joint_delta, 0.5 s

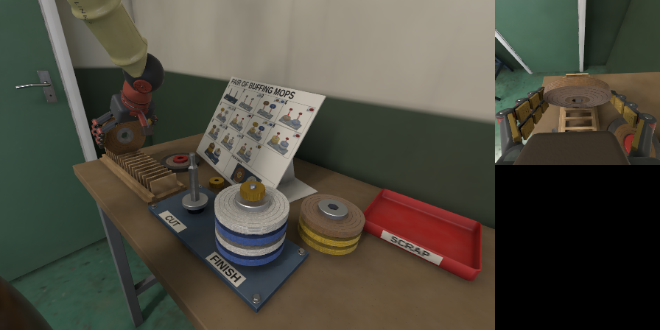R joints -2 -4 77 66 73 40 -119, 641 194 102, 34 63 -70, 88 -47 0, 123. Torso joints 254. Base. Camera 87 -328 344, 87 21 -44, 25 -97 4

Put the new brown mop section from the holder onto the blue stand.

R477511274647039491933490
